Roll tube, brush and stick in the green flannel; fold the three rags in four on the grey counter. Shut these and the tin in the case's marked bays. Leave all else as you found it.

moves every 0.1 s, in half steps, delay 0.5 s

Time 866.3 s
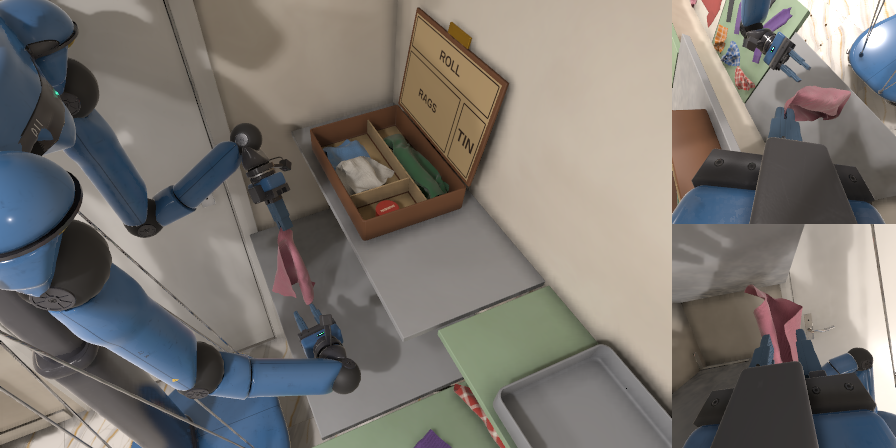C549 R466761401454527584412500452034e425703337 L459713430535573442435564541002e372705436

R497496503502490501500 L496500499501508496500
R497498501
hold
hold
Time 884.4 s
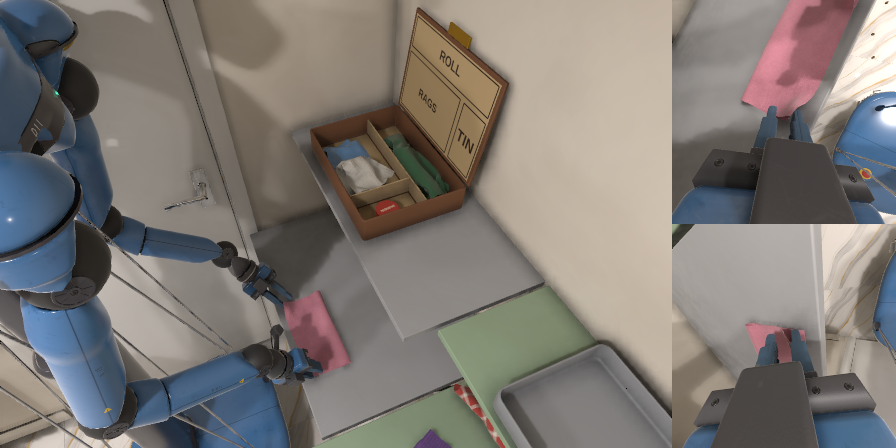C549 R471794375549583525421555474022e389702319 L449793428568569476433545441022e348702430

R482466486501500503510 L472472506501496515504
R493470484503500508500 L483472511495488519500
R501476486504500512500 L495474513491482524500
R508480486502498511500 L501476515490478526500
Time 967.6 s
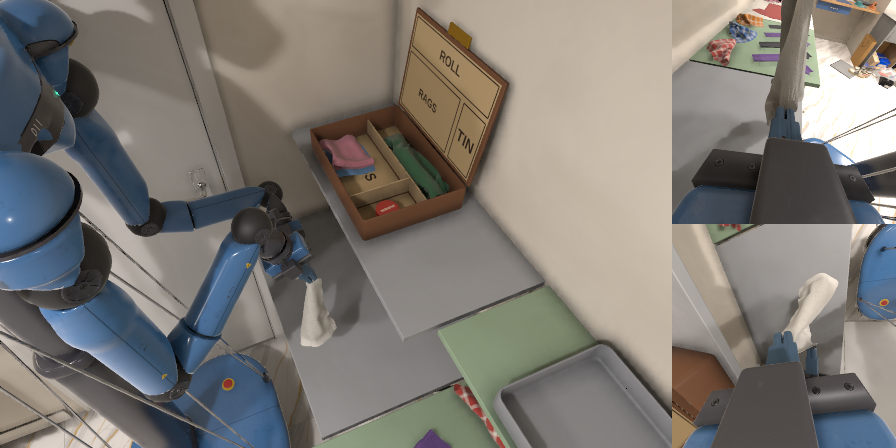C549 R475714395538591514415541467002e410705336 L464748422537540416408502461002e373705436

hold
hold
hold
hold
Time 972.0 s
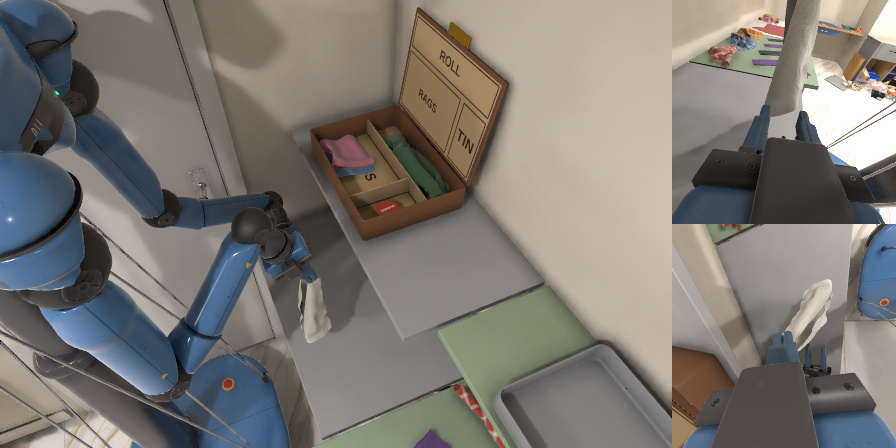C549 R476714395538591515415541467002e410705336 L461759428538527411408501461039e381704442

hold
hold
hold
hold
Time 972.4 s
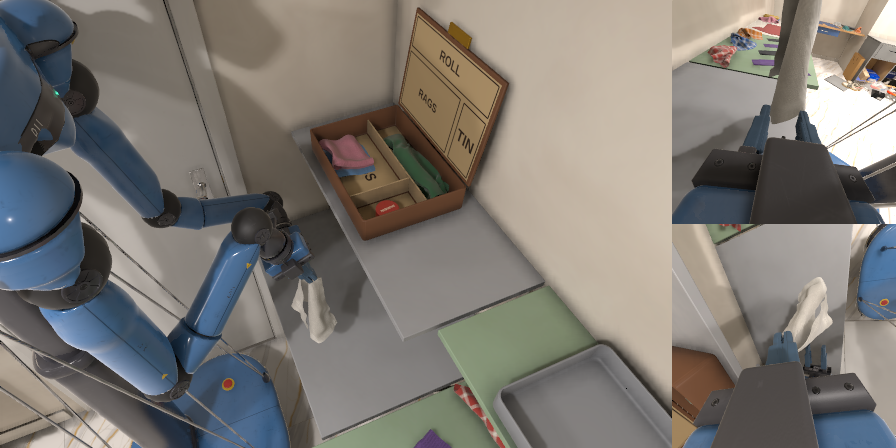C549 R476714395538591515415541467002e410705336 L461759428538527411408501461039e381704442

hold
hold
hold
hold
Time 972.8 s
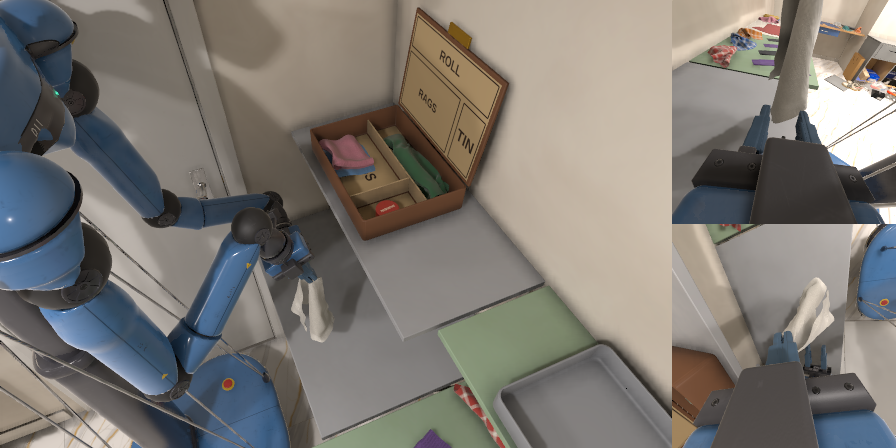C549 R476714395538591515415541467002e410705336 L461759428538527411408501461039e381704442

hold
hold
hold
hold
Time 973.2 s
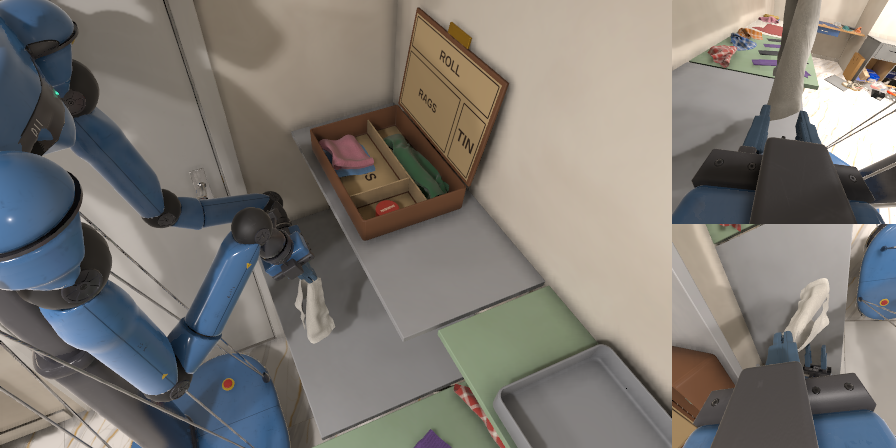C549 R476714395538591515415541467002e410705336 L461759428538527411408501461039e381704442

hold
hold
hold
hold
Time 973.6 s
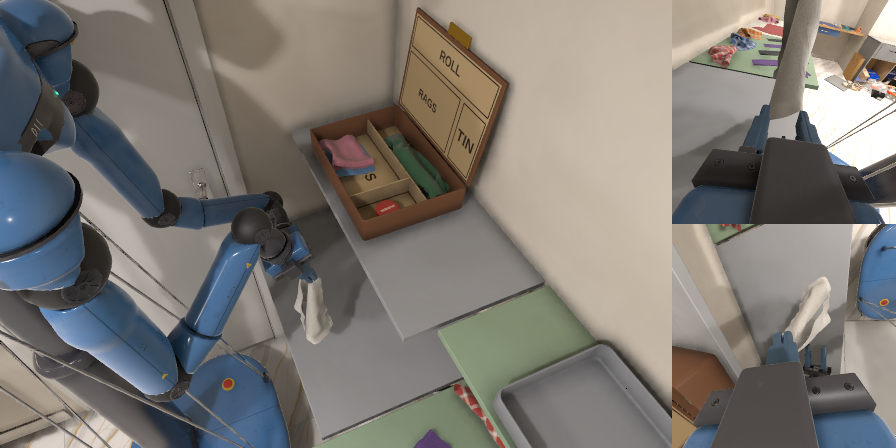C549 R476714395538591515415541467002e410705336 L461759428538527411408501461039e381704442

hold
hold
hold
hold
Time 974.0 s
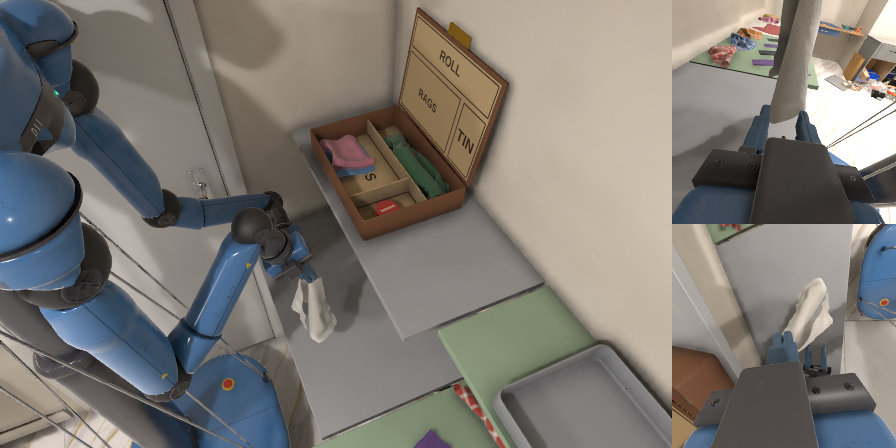C549 R476714395538591515415541467002e410705336 L461759428538527411408501461039e381704442

hold
hold
hold
hold
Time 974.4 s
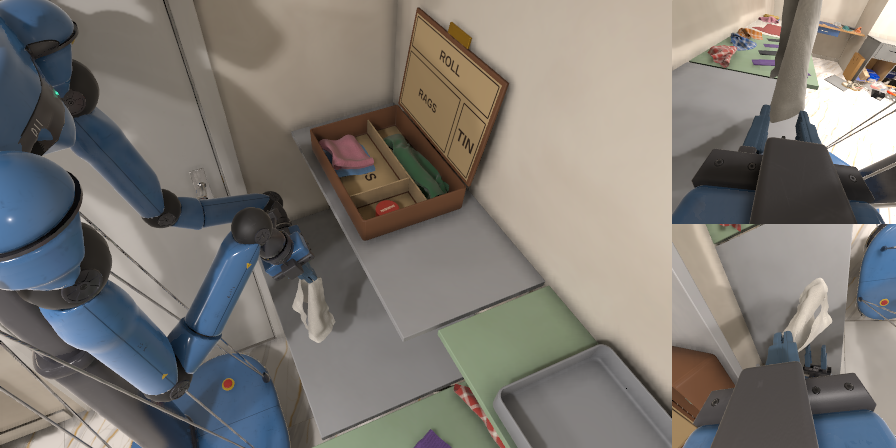C549 R476714395538591515415541467002e410705336 L461759428538527411408501461039e381704442

hold
hold
hold
hold
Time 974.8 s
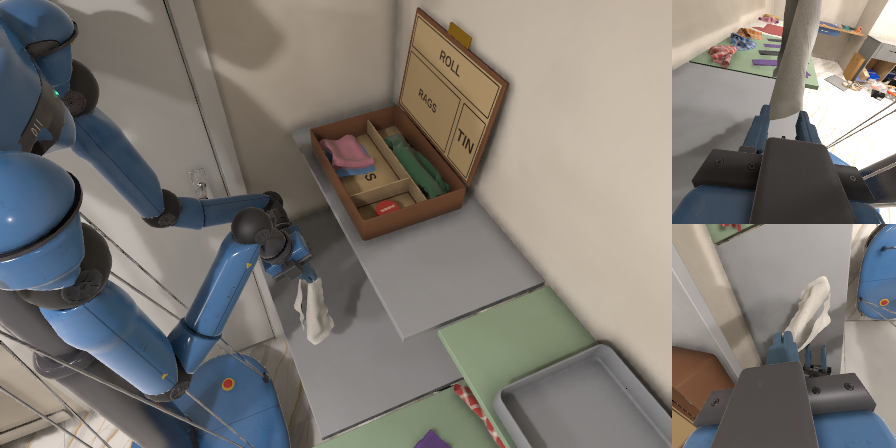C549 R476714395538591515415541467002e410705336 L461759428538527411408501461039e381704442

hold
hold
hold
hold
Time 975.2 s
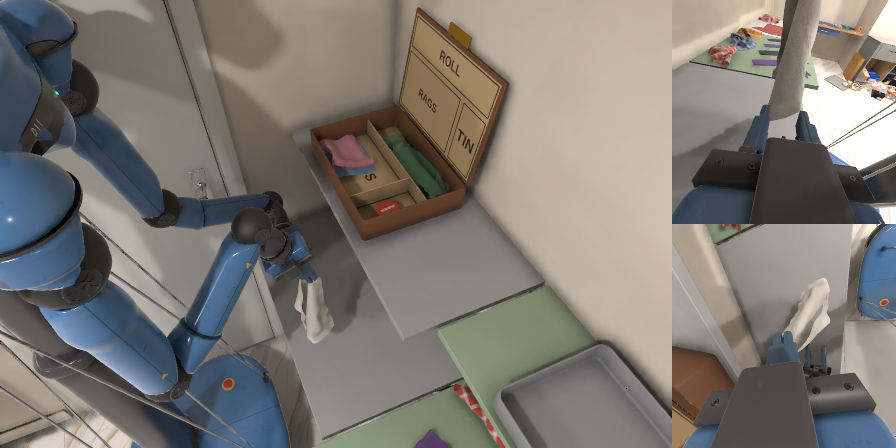C549 R476714395538591515415541467002e410705336 L461759428538527411408501461039e381704442

hold
hold
hold
hold
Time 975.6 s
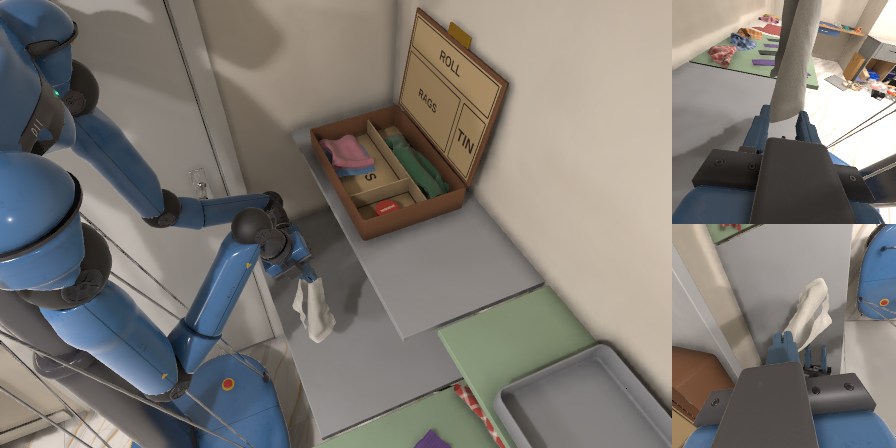C549 R476714395538591515415541467002e410705336 L461759428538527411408501461039e381704442

hold
hold
hold
hold
hold
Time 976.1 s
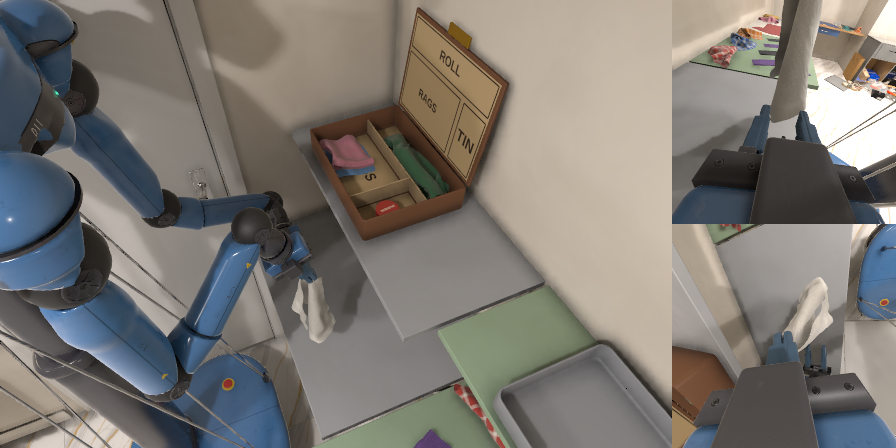C549 R476714395538591515415541467002e410705336 L461759428538527411408501461039e381704442

hold
hold
hold
R501500503502506501500 L495502502504496501500
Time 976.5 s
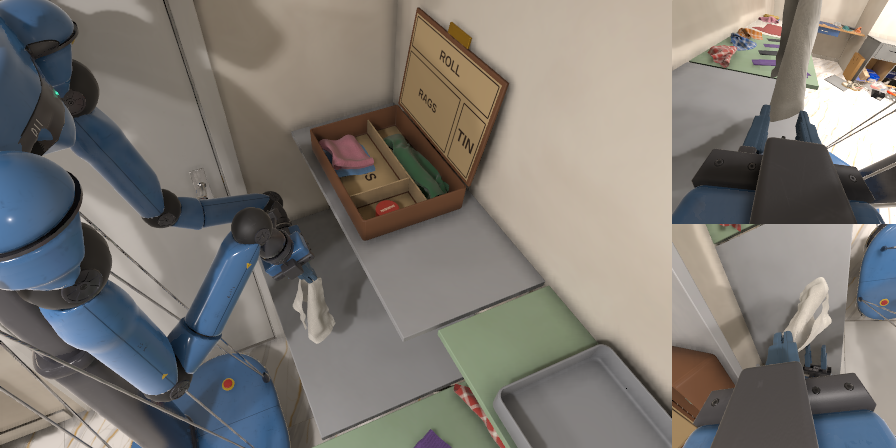C549 R476714395538591515415541467002e410705336 L461759428538527411408501461039e381704442

R504500506503510503500 L489506502505492504500
R507502509505514504500 L484508502508488507500
R509502510507518505500 L481510504512484509500
R510500513509520504500 L480510503512482507500
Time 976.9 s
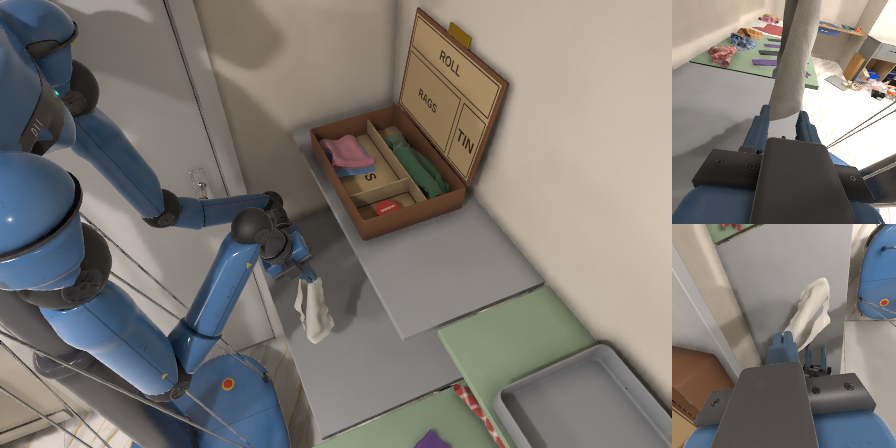C549 R476714395538591515415541467002e410705336 L461759428538527411408501461039e381704442

R510502513509522504500 L480512501512482507500
R508502514507522505500 L480512501512482509500
R508502514507520505500 L480512501512482509500
R508502514507520505500 L482514502512482509500
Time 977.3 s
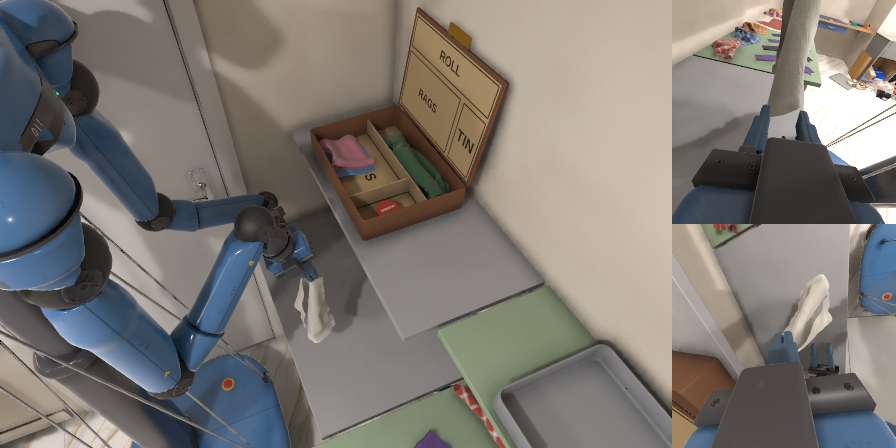C549 R477714396537592514412540474002e411705338 L459760429542531415410499456039e376705439

R508502514509520505500 L482514502512482509500
R507502516509520505500 L483512500512482509500
R505502515507520503500 L484512498510482508500
R505502515507520503500 L484512498508480507500
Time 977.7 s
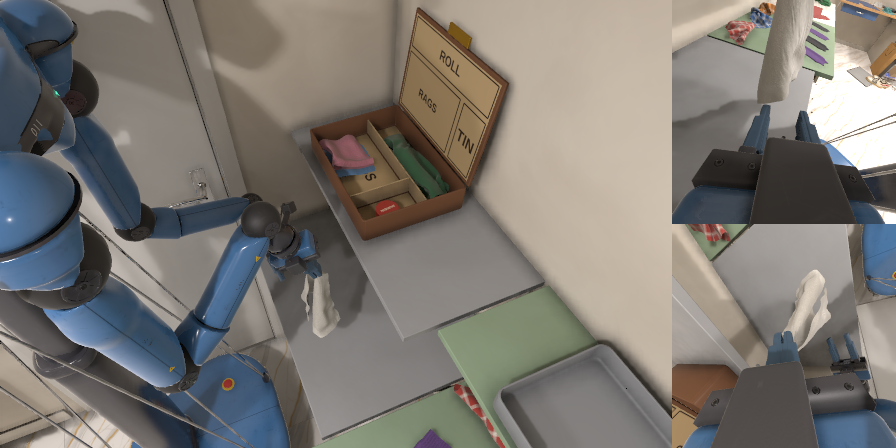C549 R479715399536592514408538491002e414705340 L455762429551542424417499444039e365705432

R505502515507520505500 L482514497506478507500
R505502515507518505500 L482514497506478507500
R505502515507518505500 L484514498506480507500
R504502517507520505500 L486514499505480508500
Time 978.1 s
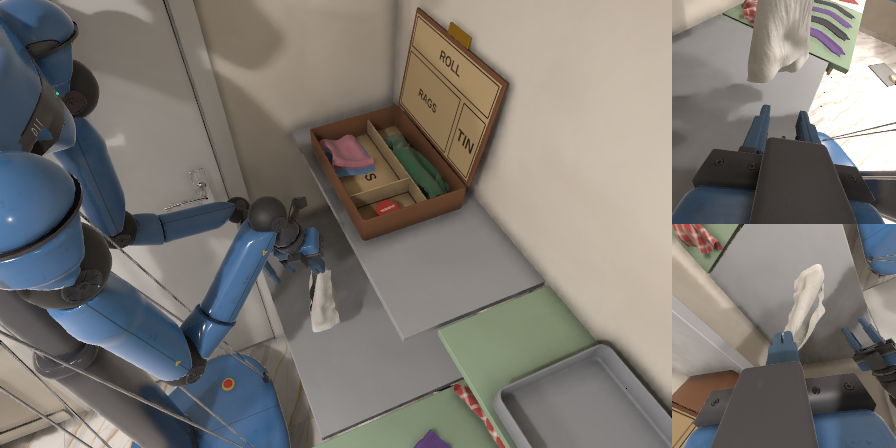C549 R480715402535593513406534507002e416704343 L451765429557552436426499433039e356704426

R504502517505520504500 L486514499503478508500
R504502517506518502500 L484514498504478506500
R504502517507518503500 L482514497506480507500
R502502516507518505500 L484514498505482508500
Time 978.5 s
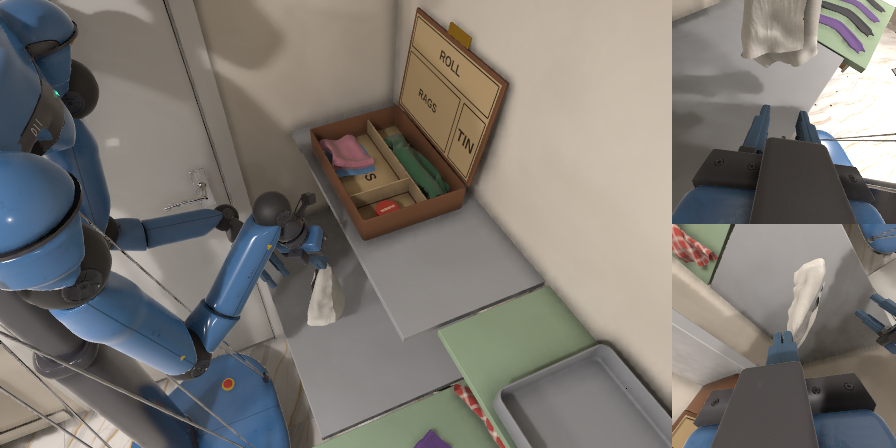C549 R482716405534593513408530523002e418704346 L447768429563558449438499422039e348702422

R501500513505514504500 L488512498504484506500
R501500509504510501500 L492508499503486503500
R502500507502508501500 L494504500501492503500
R500500504 L497502501502496501500
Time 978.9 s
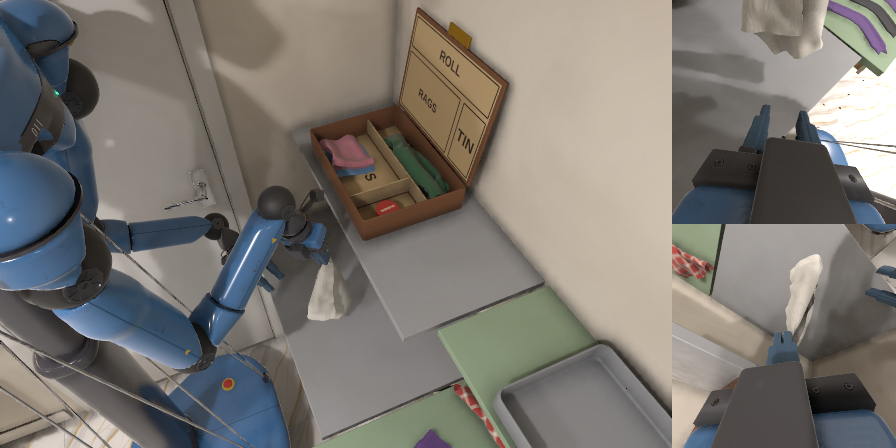C549 R483717409533594512411526537002e420703349 L444772429567563461451499413039e340699421

hold
hold
hold
hold
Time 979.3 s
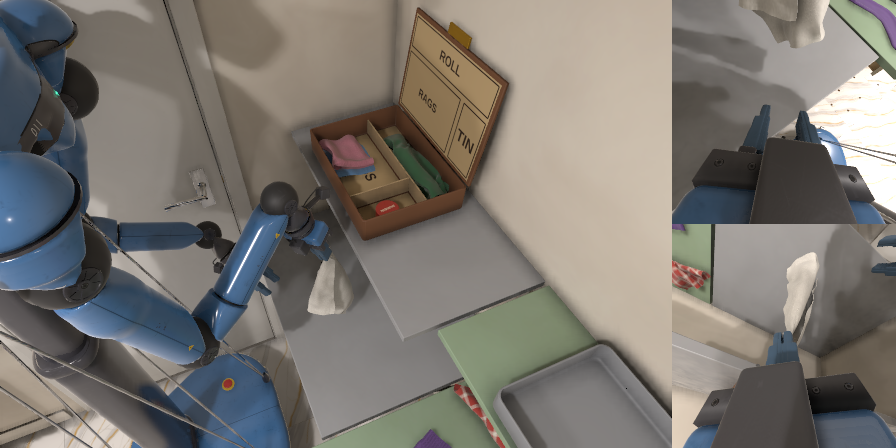C549 R483717412532594512415523548002e421702351 L441774428568568472462500407039e334697423

hold
hold
hold
hold
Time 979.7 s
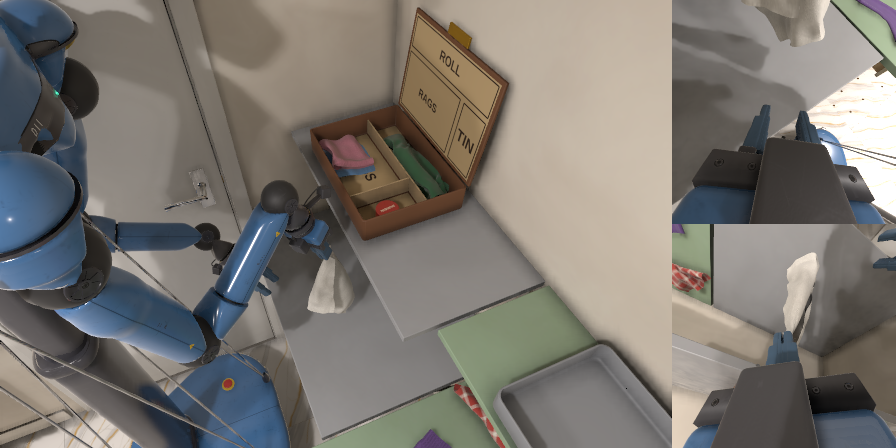C549 R483717413532594512416522549002e422702351 L441774428569568474464500407039e333697424

hold
hold
hold
hold
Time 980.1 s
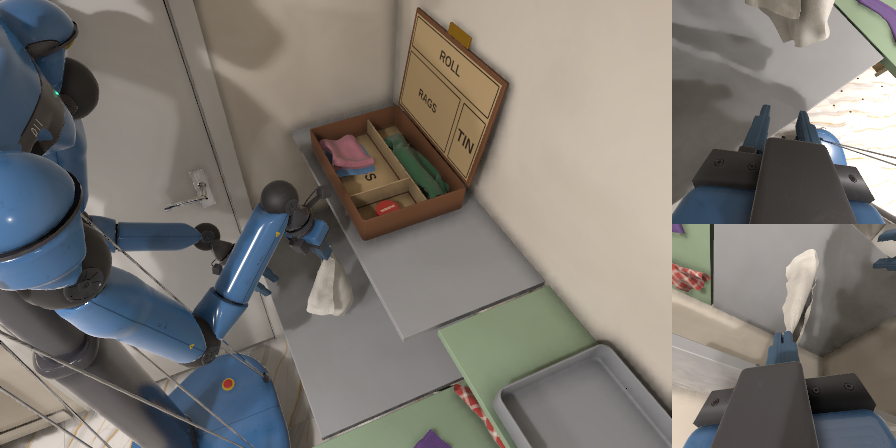C549 R483717412532594512416522549002e422702351 L441775428568568474464500407039e333697424

hold
hold
hold
hold
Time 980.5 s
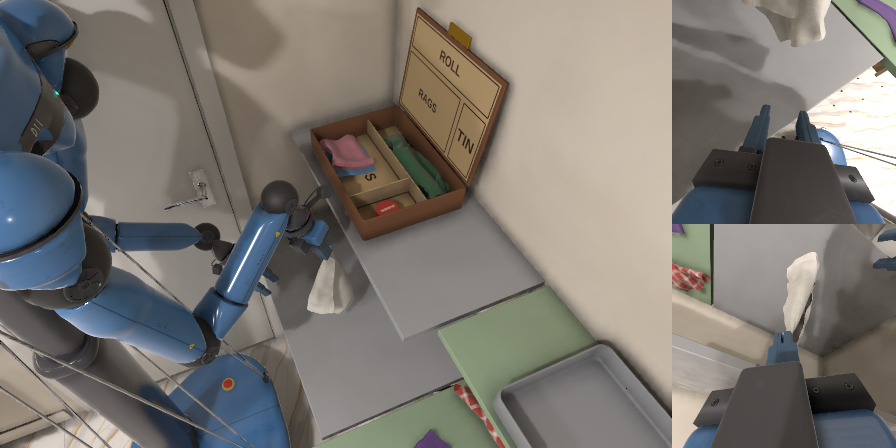C549 R483717412532594512416522549002e422702351 L441774428568568474464500407039e333697424

hold
hold
hold
hold
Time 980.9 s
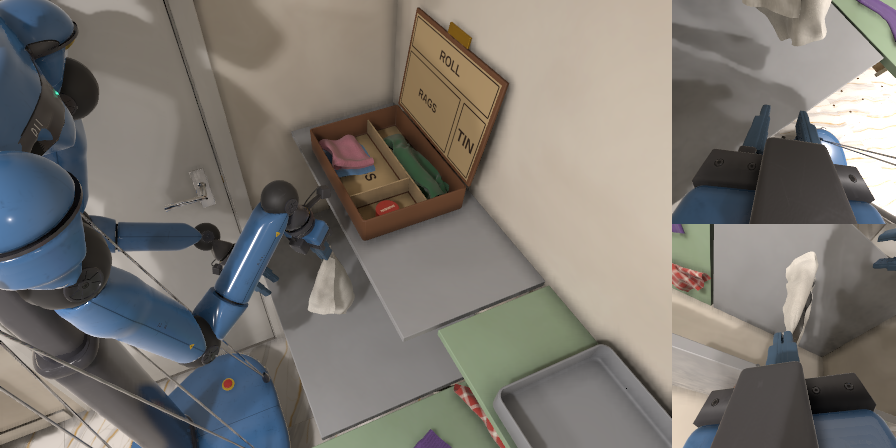C549 R483717412532594512416522549002e422702351 L441774428568568474464500407039e333697424

hold
hold
hold
hold
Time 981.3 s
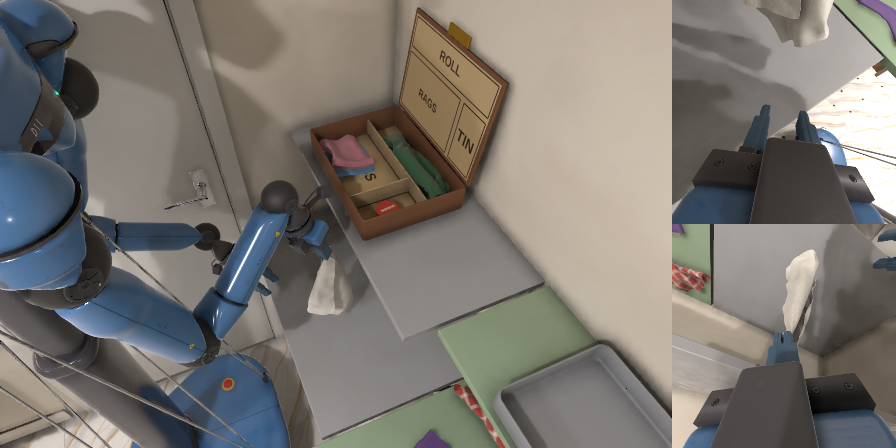C549 R483717412532594512416522549002e422702351 L441774428568568474464500407039e333697424

hold
hold
R499506497 L500500500499496502500
R500514496 L497504501500492504500
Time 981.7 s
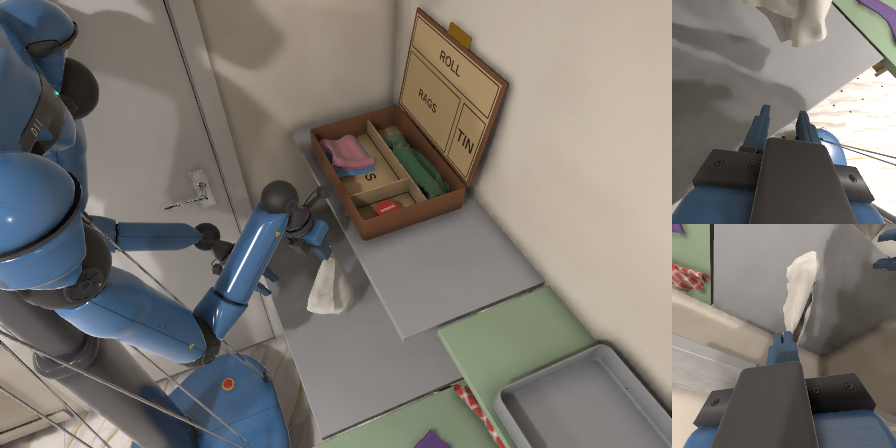C549 R483717412532594512416522549002e422702351 L441774428568568474464500407039e333697424

R498522495 L497506503502490505500
R496526494 L498506506502488505500
R495526496500498500500 L498508506500486504500
R494524498 L496506505500484504500
R493524502499498502500 L499506504502484505500
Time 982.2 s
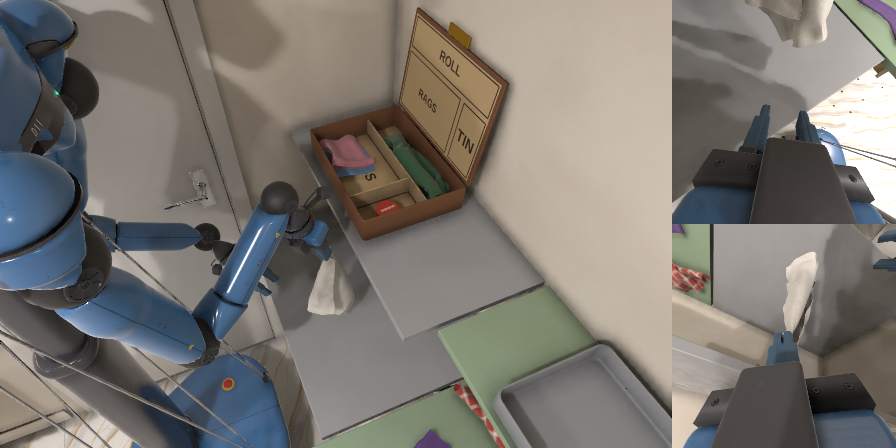C549 R483718412532594512416522549002e421702351 L441775428568569475466500406039e333697424

R493522508499498502500 L500506504500484504500
R491520512499496502500 L500506504500484504500
R490520515 L499506504501484503500
R488518519500498500500 L499504502499484502500
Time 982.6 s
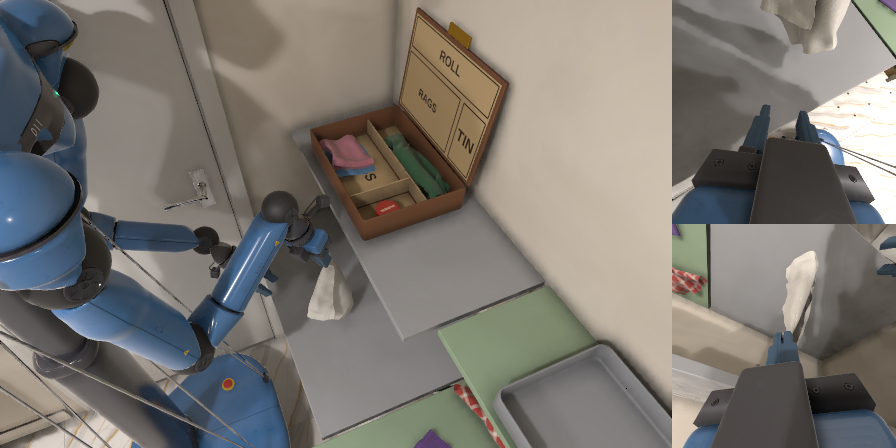C549 R482724411532594512416522549002e419703348 L440776429568571482475500403039e331697427

R488516519497498501500 L499506502499486502500
R490514520497496501500 L499506502501486503500
R490514520500496500500 L499504502499488502500
R489512522500496500500 L500504504500488500500
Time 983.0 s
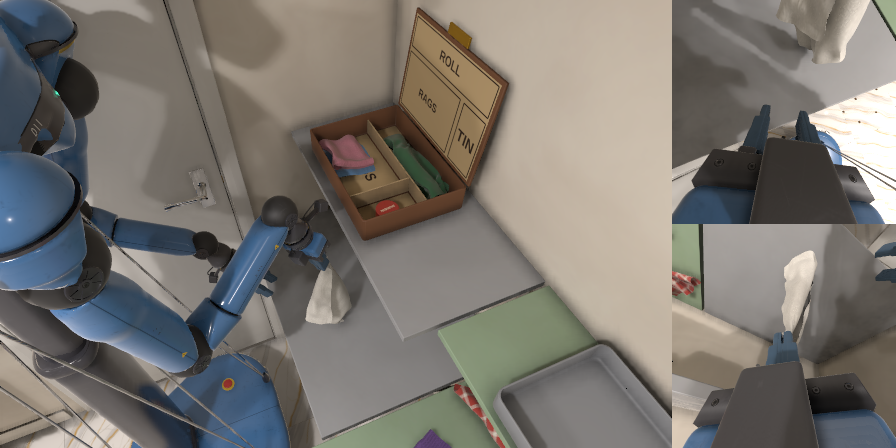C549 R480729413530594512414522547002e418704347 L440778430567574491487500401039e330696432

R488512521499496502500 L500506504500488500500
R489510522499496502500 L499504502500490500500
R489510522498496499500 L499504502500490500500
R489506522498496499500 L501504503500490500500
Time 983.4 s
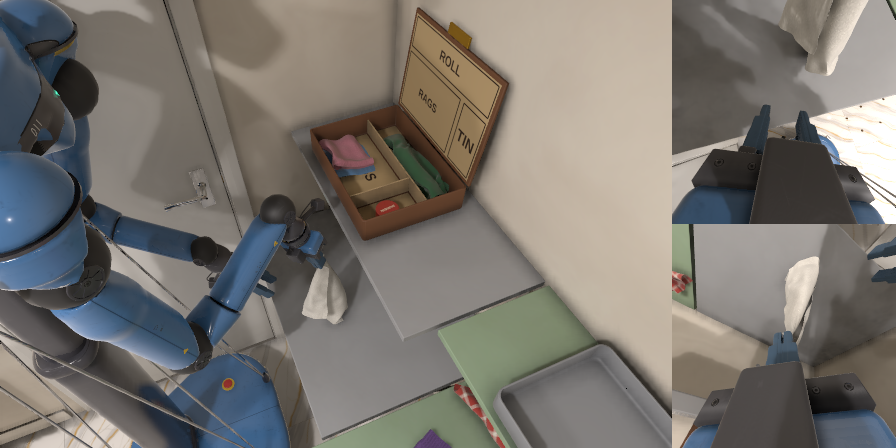C549 R478732417530595512413522544002e418703348 L440779431566575498498500400039e331697437

R490504520 L501502503500492500500
R494504515499498502500 L500502500500494500500
R496502509 L500502500500494500500
R498500506
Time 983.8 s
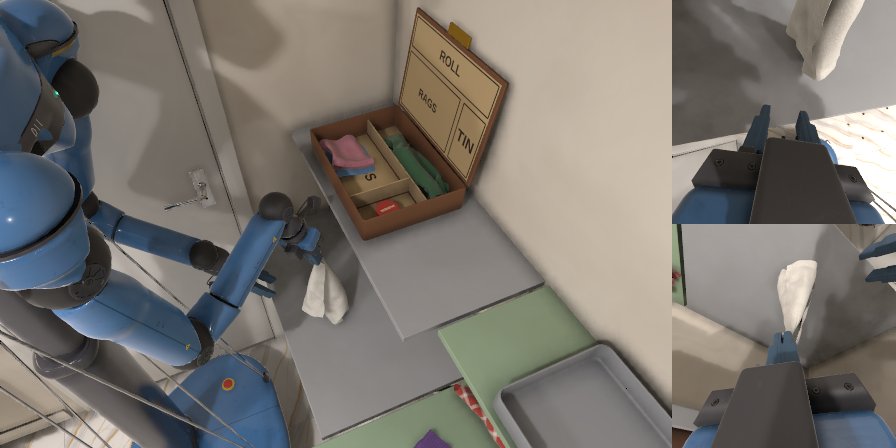C549 R476735422529595512412522541002e418703350 L440780431566575504506500400039e332697440

hold
hold
hold
hold
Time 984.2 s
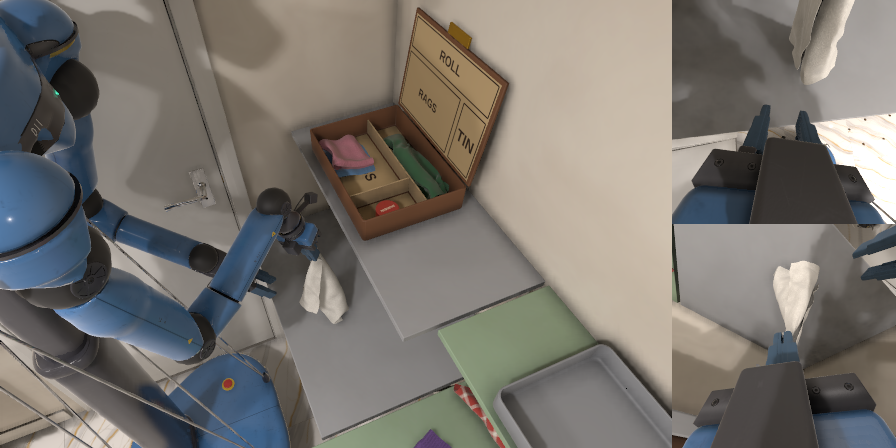C549 R474736426529595511411522539002e419702353 L440781432566575508512500401039e333697442

hold
hold
hold
hold
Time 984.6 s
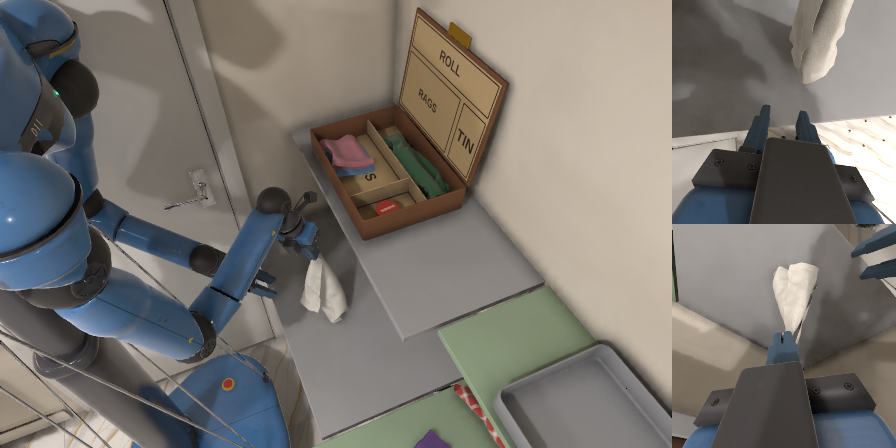C549 R474736427528595511411522539002e419702353 L440781432566575508513500401039e334698442

hold
hold
hold
hold
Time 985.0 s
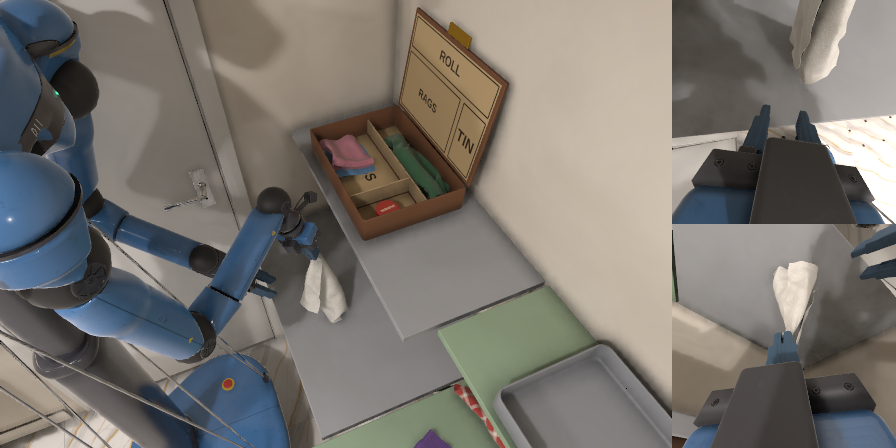C549 R474736427528595511411522539002e419702353 L440781432566575508513500401039e334698442

hold
L507504503501498498500
L515508506501494496500
L521512508502490494500
L524516511502486494500
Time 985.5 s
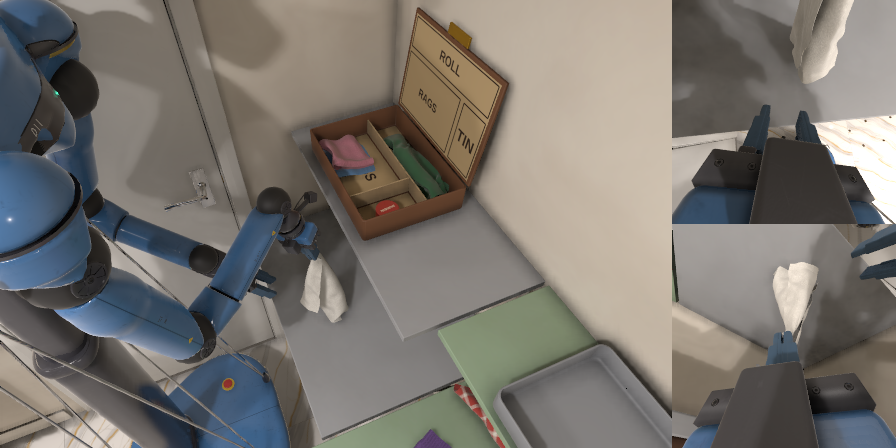C549 R474736427528595511411522539002e419702353 L440781432566575508513500401039e334698442

L528516511500486494500
L528516511500486494500
L526516510503486493500
L524514509503486493500
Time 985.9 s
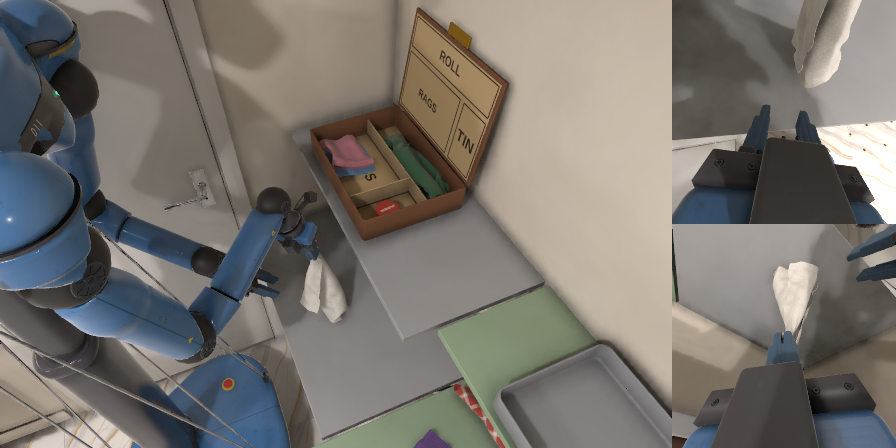C549 R474736427528595511411522539002e419702353 L442782433567573511516500401039e335698442

L524514509504488491500
L527512508504490489500
L528510506504490489500
L526510506504490489500
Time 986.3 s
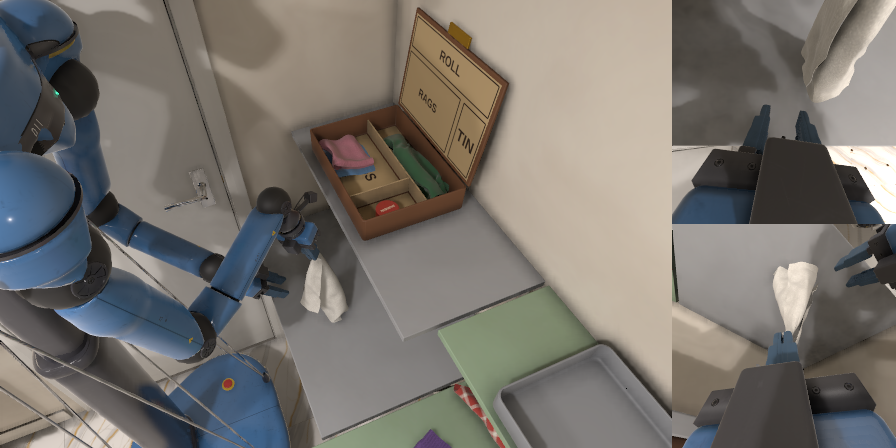C549 R474736427528595511411522539002e419702353 L448786435569570519526500404039e342701441

L522510504504490489500
L521508502504492491500
L514504501503494493500
L510502502502496494500
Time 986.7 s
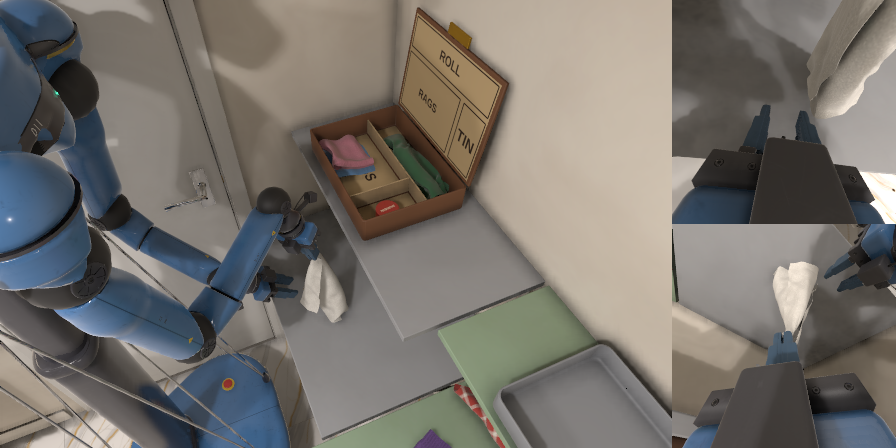C549 R474736427528595511411522539002e419702353 L454789437572564527535500406039e350703440

L504500500501498498500
hold
hold
hold
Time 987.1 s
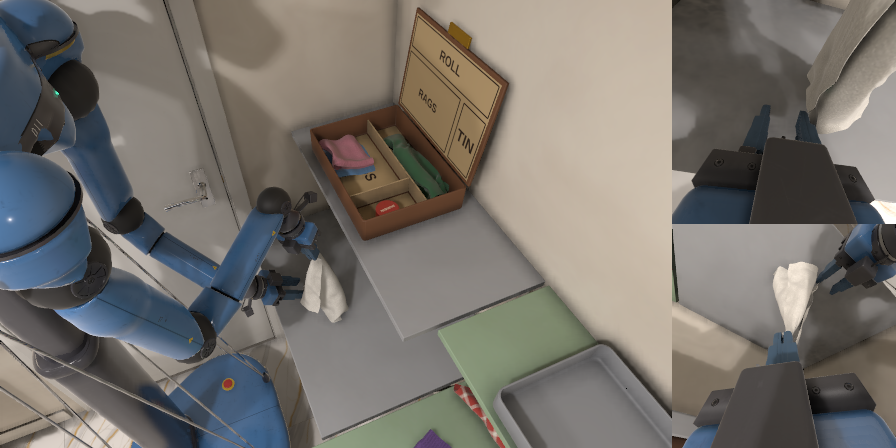C549 R474736427528595511411522539002e419702353 L459791438575557534541500409039e358704438

L501502496
L503502493
L505502487
L506502485
L506502485
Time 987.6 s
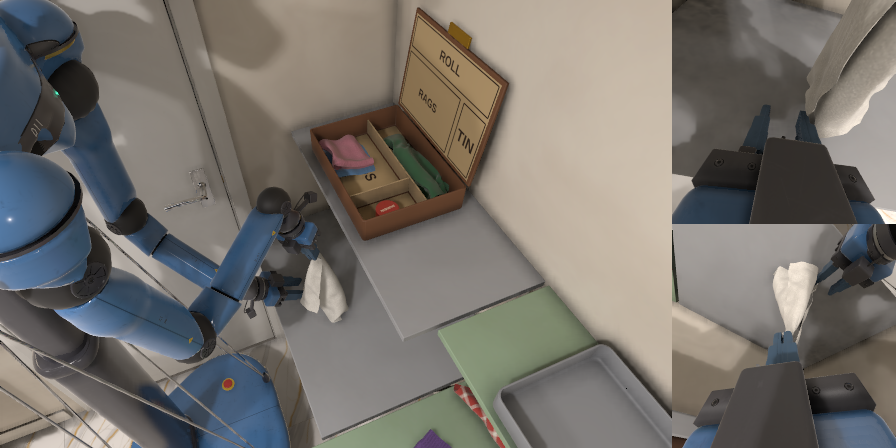C549 R474736427528595511411522539002e419702353 L460791438575556535542500409039e360705437

L505502487500498500500
L505500491
L505500493
hold
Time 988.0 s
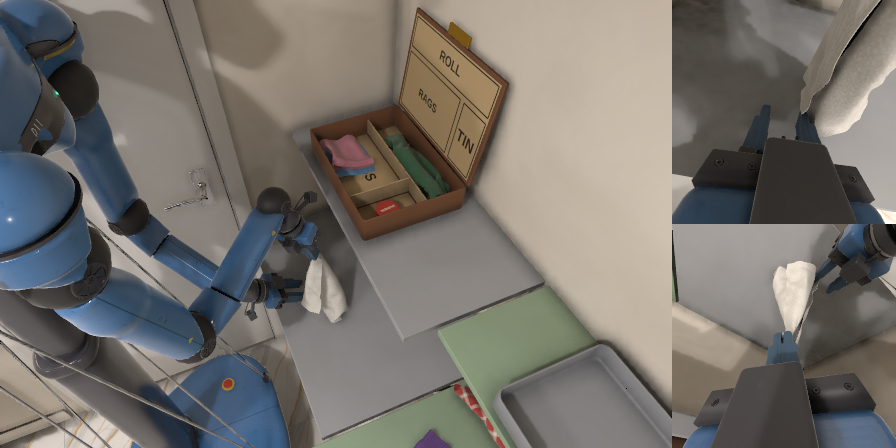C549 R474736427528595511411522539002e419702353 L461791436575556535542500409039e362705437

hold
hold
hold
hold
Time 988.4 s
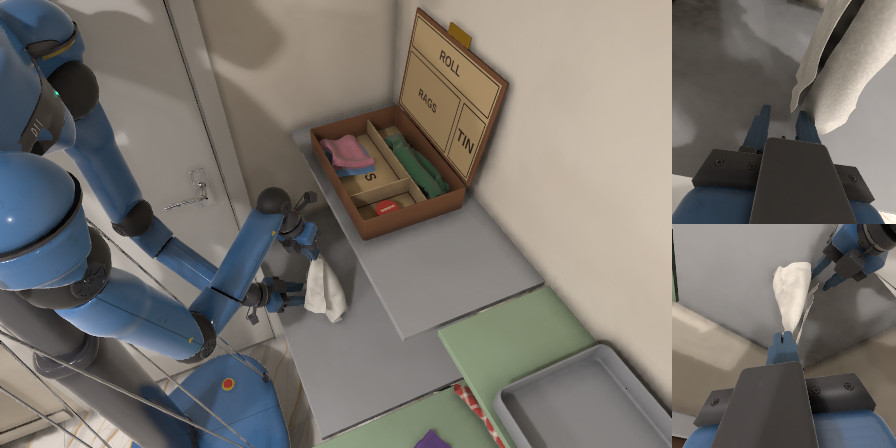C549 R474736427528595511411522539002e419702353 L462792433575556536543500410039e364705436

hold
L502496501
L504492500499500502495
L508488501
